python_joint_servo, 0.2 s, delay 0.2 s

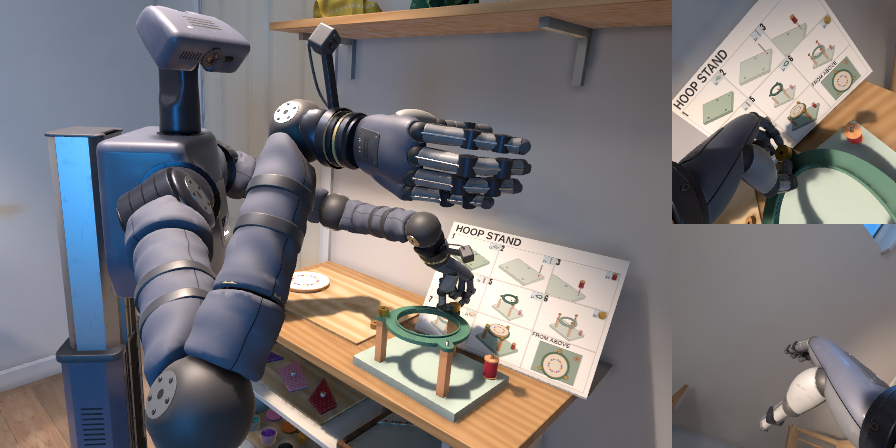R joints 33 66 15 142 14 -108 135, 428 -469 555, 99 -13 0, -13 -99 -7, 96, tips 15 -12 123, 21 106 124, 4 106 125, -13 107 122, -28 104 102. L joints 66 17 -73 87 29 -99 89, 613 70 131, 0 0 -100, -87 -50 0, 13, tips 17 -27 107, 17 -67 108, 6 -44 74, -10 -40 66, -21 -39 60. Torso joints 717. Base. Camera 227 -932 600, 11 96 -26, 99 -10 4
right.servo_j([0.579, 1.144, 0.253, 2.473, 0.248, -1.885, 2.358])
right.gripper.move(0.096)
right.move_thumb(0.015, -0.012, 0.123)
right.move_index(0.021, 0.106, 0.124)
right.move_middle(0.004, 0.106, 0.125)
right.move_ring(-0.013, 0.107, 0.122)
right.move_little(-0.028, 0.104, 0.102)
left.servo_j([1.151, 0.295, -1.270, 1.510, 0.508, -1.723, 1.554])
left.gripper.move(0.013)
left.move_thumb(0.017, -0.027, 0.107)
left.move_index(0.017, -0.067, 0.108)
left.move_middle(0.006, -0.044, 0.074)
left.move_ring(-0.010, -0.040, 0.066)
left.move_little(-0.021, -0.039, 0.060)
torso.move(0.717)
base.move(0.000, 0.000, 0.000)

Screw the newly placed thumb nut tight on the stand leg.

right.servo_j([0.577, 1.143, 0.256, 2.473, 0.248, -1.885, 2.357])
left.gripper.move(0.010)
left.move_thumb(0.017, -0.029, 0.105)
left.move_index(0.018, -0.061, 0.106)
left.move_middle(0.006, -0.044, 0.073)
left.move_ring(-0.010, -0.040, 0.065)
left.move_little(-0.021, -0.039, 0.059)
